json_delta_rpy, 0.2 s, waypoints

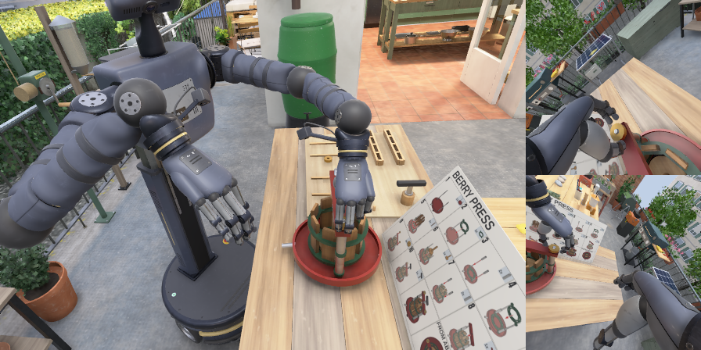R 538 -290 386, 0 0 -100, 100 0 0, 96, tips 15 -12 123, 21 106 124, 4 106 125, -13 107 122, -28 104 102. L 667 -66 252, -1 2 -100, -45 89 2, 39, tips 15 -20 124, 24 -74 125, 6 -74 125, -10 -40 66, -22 -39 59. Base. Camera 842 -534 745, -51 62 -59, 81 58 -10

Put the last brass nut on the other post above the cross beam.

{"right": {"position": {"x": -0.2, "y": 0.0, "z": 0.1}, "thumb": {"thumb_x": 0.0, "thumb_y": 0.1, "thumb_z": 0.0}}, "left": {"position": {"x": -7.6, "y": 15.1, "z": 36.8}, "rotation": {"roll": 0.0, "pitch": -0.1, "yaw": -0.5}, "thumb": {"thumb_x": -0.2, "thumb_y": -0.1, "thumb_z": 0.0}, "index": {"index_x": 0.0, "index_y": -0.1, "index_z": 0.0}, "middle": {"middle_x": 0.0, "middle_y": -0.1, "middle_z": 0.0}, "ring": {"ring_x": 0.0, "ring_y": -0.1, "ring_z": -0.6}, "little": {"little_x": 0.2, "little_y": 0.0, "little_z": 0.0}}, "base": {"forward": 0.1, "left": 0.0, "turn_left": 0.0}}
